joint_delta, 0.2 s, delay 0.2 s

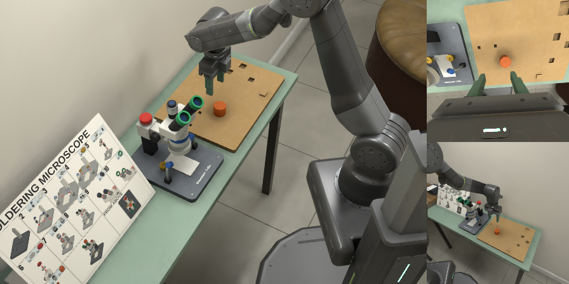R joints -51 41 83 0 55 -2, 434 362 149, 0 0 -100, 80 -60 0, 56. Torso joints 417. Base. Camera -688 505 1236, 63 -8 -77, -13 -99 -1

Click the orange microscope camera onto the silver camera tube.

R528579515497405473500
